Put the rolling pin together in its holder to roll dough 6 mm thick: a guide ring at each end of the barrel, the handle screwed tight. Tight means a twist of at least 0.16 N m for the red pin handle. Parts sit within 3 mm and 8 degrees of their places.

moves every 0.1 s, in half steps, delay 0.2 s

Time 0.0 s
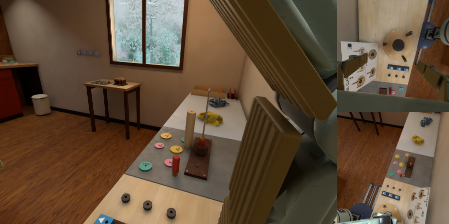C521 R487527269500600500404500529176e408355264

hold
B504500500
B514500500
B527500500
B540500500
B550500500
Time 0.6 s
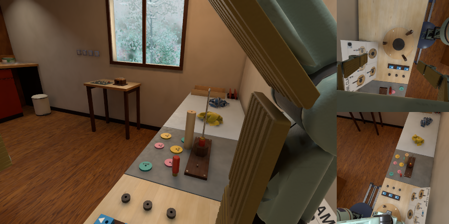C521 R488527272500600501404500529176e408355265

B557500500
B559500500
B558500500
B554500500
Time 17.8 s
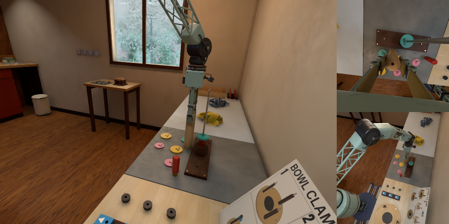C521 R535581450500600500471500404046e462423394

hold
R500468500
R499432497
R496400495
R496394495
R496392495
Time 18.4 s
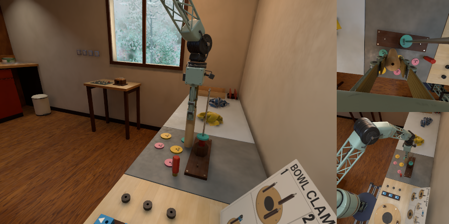C521 R535574450500600500471500404046e460419392

R496390495
R498390496
R498392496
R498392496
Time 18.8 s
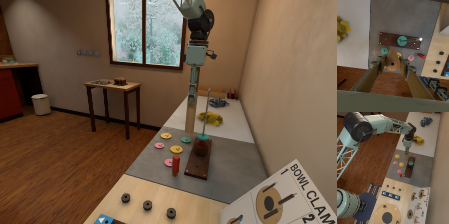C521 R534549448501600500471500404046e452403386

R499392497
R500392496
R504392493
R508394491
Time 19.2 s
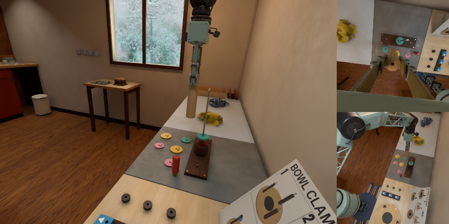C521 R534529448500600500471500404046e448396382

R512394488
R517396484
R524398480
R534406471
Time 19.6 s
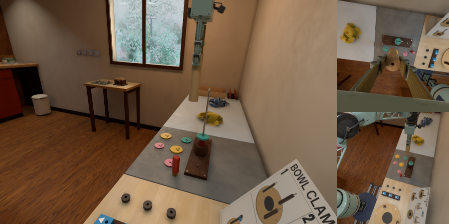C521 R535507446500600500471500404046e444389378

R543422460
R551450451
R553480451
R541508464
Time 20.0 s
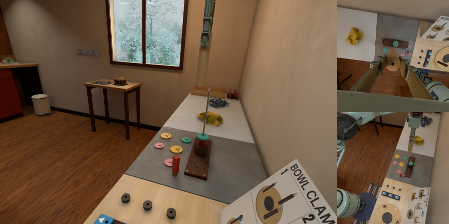C521 R543485438500600500471500404046e446388372

R521522480
R507518492
R501512498
R500506500
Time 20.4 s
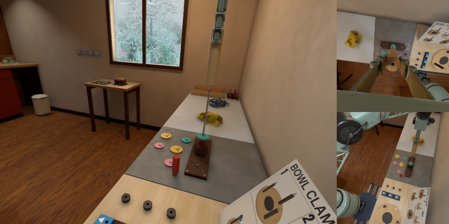C521 R550486432499600500471500404046e450390370

R500502500
R500500500
R500502500
R500500500
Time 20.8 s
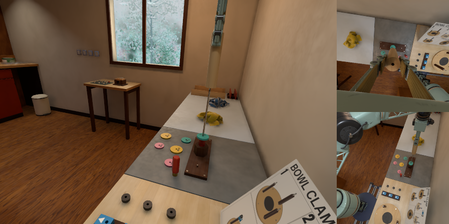C521 R550488431500600500471500404046e450390370

hold
hold
hold
R497500501
R495500501
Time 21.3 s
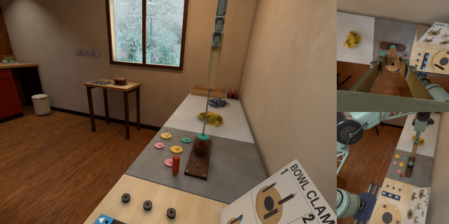C521 R550488431500600500471500404046e450390370

R496500500
R498502499
R500506500
R500506500
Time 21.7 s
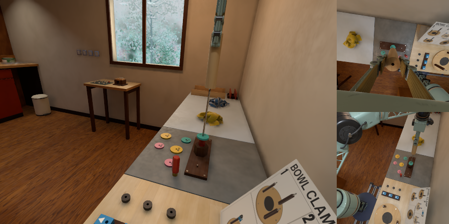C521 R549489432500600500471500404046e450390370

R498506499
R498506499
hold
hold
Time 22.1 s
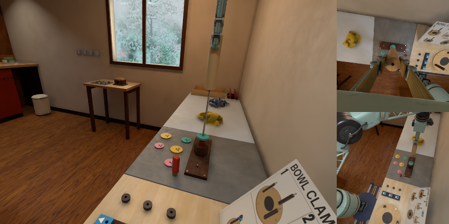C521 R549491431500600500471500404046e450390370

hold
hold
R500508500
R501520498
R503536499502500501500
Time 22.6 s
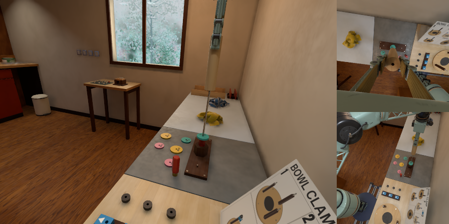C521 R549491432500600500471500404046e450390370

R503550499
R503568499501500503500
R503582499
R503592499
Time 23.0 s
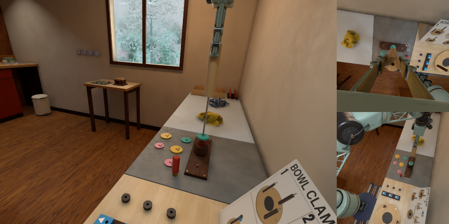C521 R550500431499600501471500404046e451391370

R498598499
R498600499
R500600500
R500596500
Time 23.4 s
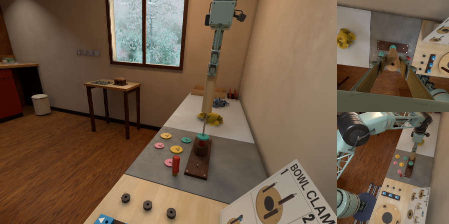C521 R550521431498600500471500404046e456397372

R500594500
R500580500
R498566499
R498544499
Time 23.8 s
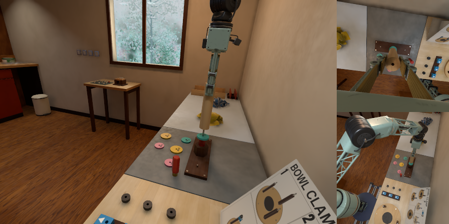C521 R550543431498600500471500404046e461406376

R498530499500500500528
R500514500
R500504500
hold
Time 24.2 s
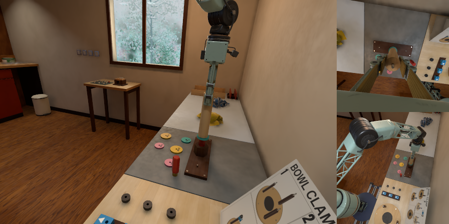C521 R550551431498600500471500404046e463409377

hold
hold
hold
hold
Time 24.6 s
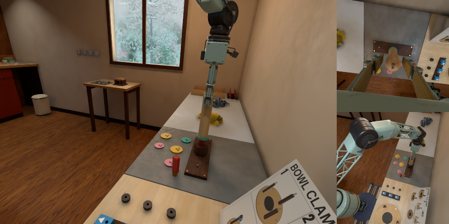C521 R550551431498600500471500404074e463409377

R468506511
R438516521
R423540530
R435564533
R454584545
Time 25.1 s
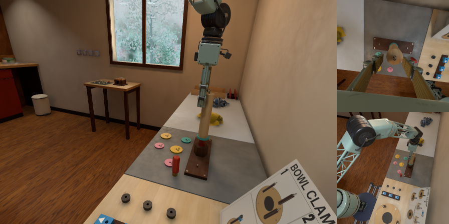C521 R540554435499600501471500404074e459406380

R473584556
R490584566
R499582572501500498500
R503580572
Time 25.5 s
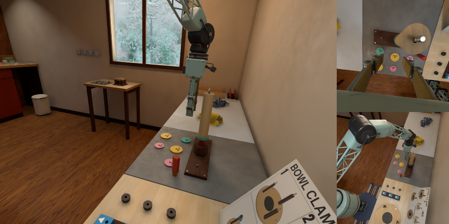C521 R533570444498600500471499404074e459412387

R505584569502500497500
R507590562
R505594554
R504594540
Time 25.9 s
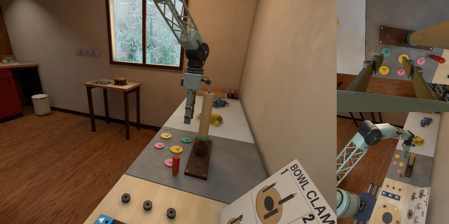C521 R534590461498600498471498404074e463435402

R504590528505500496500
R501568517
R500544507
R502522501
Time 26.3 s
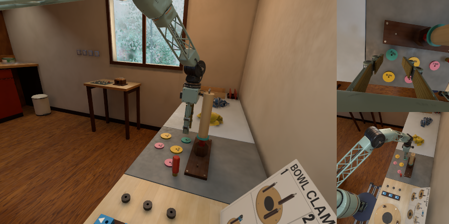C521 R534607467499600498471498404074e465448407

R503512499
R502506501
R500504500
R500504500
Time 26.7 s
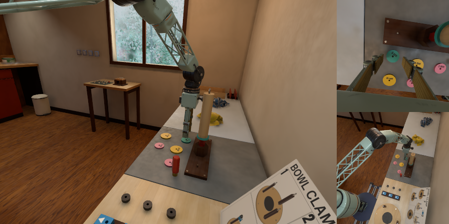C521 R535612467500600500471500404074e466452408

hold
hold
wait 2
R500514500
R500530500
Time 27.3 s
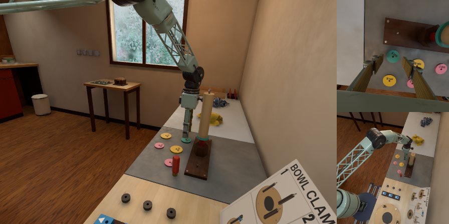C521 R535612467500600500471500404074e466452408

R500538500
R500534500
R500524500
R500522500
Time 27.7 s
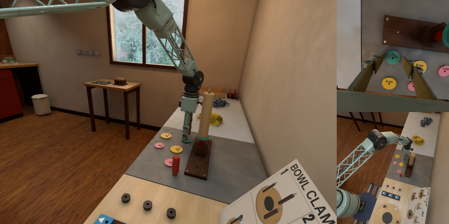C521 R535618467500600500471500404074e467456409

R500516500
R500510500
hold
hold
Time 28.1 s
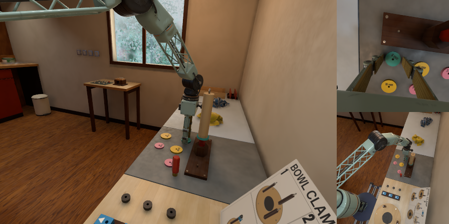C521 R535622467500600500471500404074e468459410

R500500500500500500475
hold
hold
hold
hold
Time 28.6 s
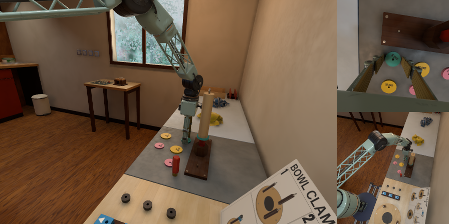C521 R535622467500600500471500404064e468460410

hold
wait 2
R501464498
R499428497
R500396493
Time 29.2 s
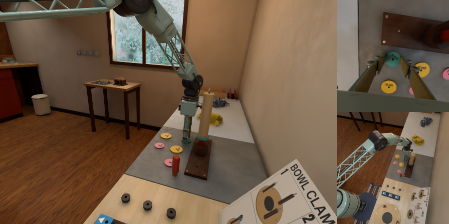C521 R535622467500600500471500404059e468460410

R500394488
R500392484
R500388481
R499390478
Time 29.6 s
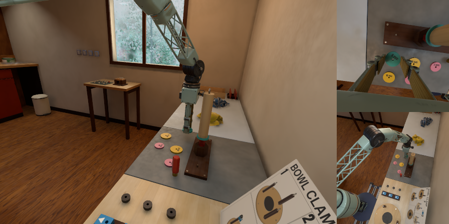C521 R535598465501600501471501404059e463440404

R500392477
R501392475
R502392473
R503394469
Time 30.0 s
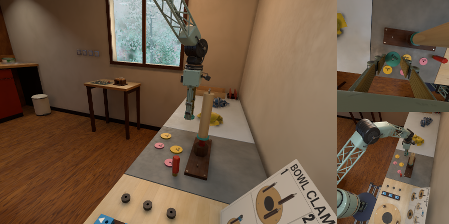C521 R534578461501600501471501404059e460427400

R505392468
R505394468
R508394467
R512396465
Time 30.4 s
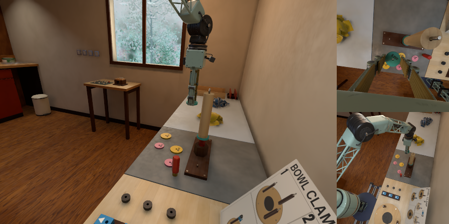C521 R535555454501600501471501404059e455412392

R519398460
R533408450
R544424443
R551458435
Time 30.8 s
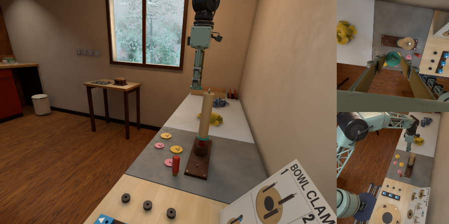C521 R538534447501600501471501404059e451400384

R553486436
R541512452
R521522473
R508522491
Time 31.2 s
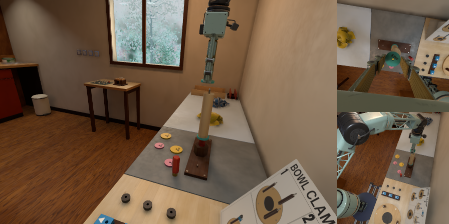C521 R548526434499600501471500404059e455398375

R501514498
R500508500
R500504500
R500504500
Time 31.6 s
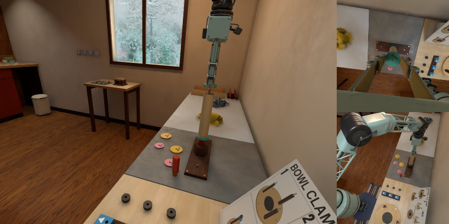C521 R550530431500600500471500404059e457400374

hold
R500502500
hold
hold
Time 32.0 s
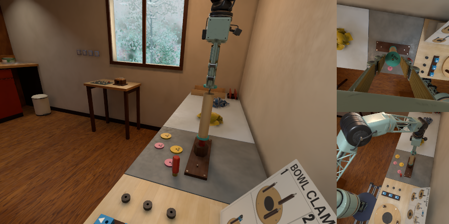C521 R550530431500600500471500404059e457400374

hold
R501502498
R501504498
R500506500
R500506500
R500506500
R500506500
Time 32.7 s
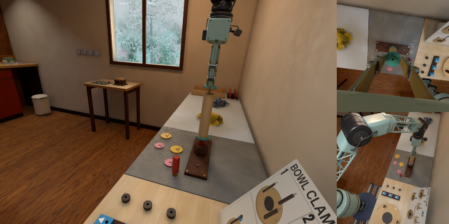C521 R550531431500600500471500404059e457400374

R500506500
R500504500
R500502500
hold
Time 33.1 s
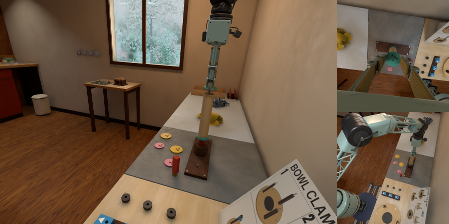C521 R550532431500600500471500404059e458401374

hold
R500504500
R500508500
R500516500
R500520500
R500518500
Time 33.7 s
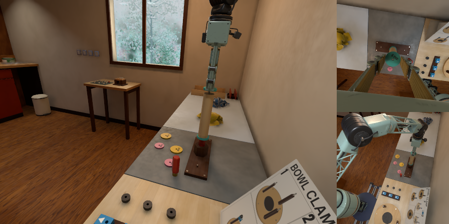C521 R550534431500600500471500404059e458402375

R500514500500500500515
hold
hold
hold
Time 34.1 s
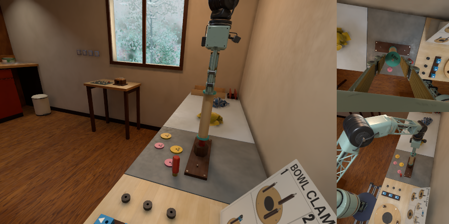C521 R550537431500600500471500404059e459403375

hold
hold
R486476501
R468452499
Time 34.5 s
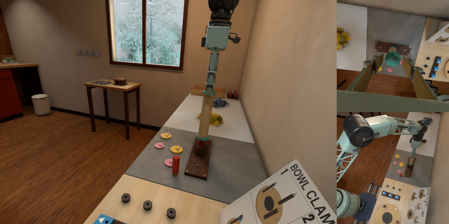C521 R550537431500600500471500404074e459403375

R443446489
R429466474
R424498456
R427524444499500502478
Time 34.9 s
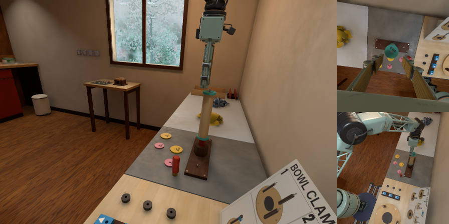C521 R541529430501600500471500404074e453395373

R439552439
R450568439
R458576442
R466580444
